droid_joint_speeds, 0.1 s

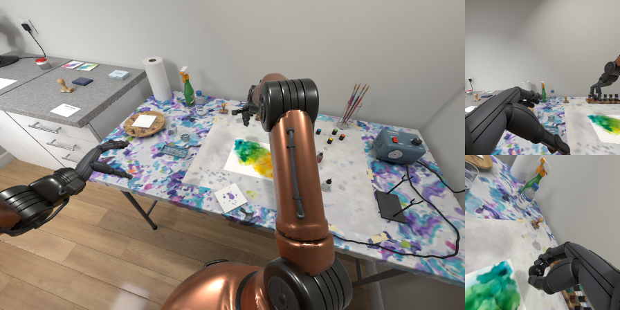R joints 3 43 -31 77 15 19 -16, 611 -418 140, 0 1 -100, 94 -35 -1, 17, tips 13 24 105, 20 53 105, 5 53 105, -8 36 47. L joints -18 19 -27 124 102 49 -98, 480 56 284, 7 -79 -60, -92 18 -35, 81, tips 13 10 103, 18 -89 104, 3 -89 105, -11 -90 102. Torso joints 50. Camera 49 -38 677, 58 -32 -75, -48 -88 0

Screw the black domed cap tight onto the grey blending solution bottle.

[0.51, -0.27, 0.25, 0.17, 0.03, -0.06, -0.33, 0.98, 0.000, 0.000, 0.000, 0.000, 0.000, 0.000, 0.000, 0.000, 0.000, 0.000, 0.000, 0.000, 0.00, 0.01, 0.00, -0.01, 0.00, 0.00, 0.00, 0.00, 0.000, 0.000, 0.000, 0.000, 0.000, 0.000, 0.000, 0.000, 0.000, 0.000, 0.000, 0.000, 0.000]
